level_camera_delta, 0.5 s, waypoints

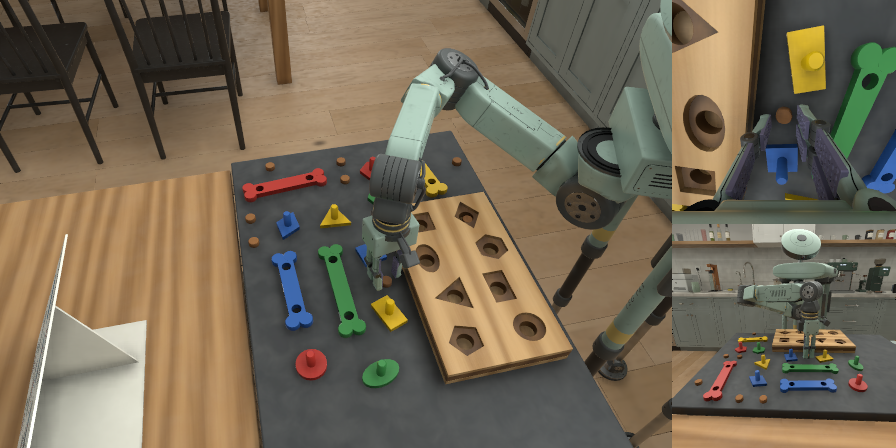R 85 791 571, 0 100 0, -92 0 -38, 32. Base. Camera 822, -1 75 66, 100 1 0

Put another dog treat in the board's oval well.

R500507500500500500486 B500500500
